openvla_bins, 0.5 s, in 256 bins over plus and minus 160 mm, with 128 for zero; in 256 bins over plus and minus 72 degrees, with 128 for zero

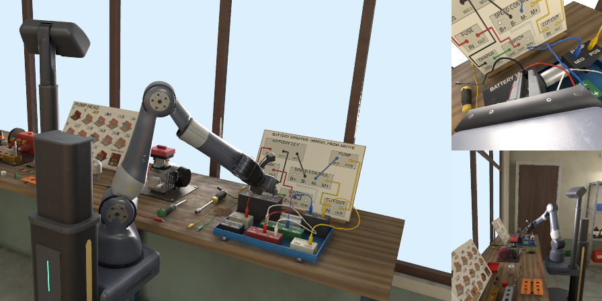R 166 144 1574, 50 42 76, 75 23 -62, 10. Base. Camera 674, 7 -96 -26

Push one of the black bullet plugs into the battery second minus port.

127 144 132 128 128 128 0 128 128 128
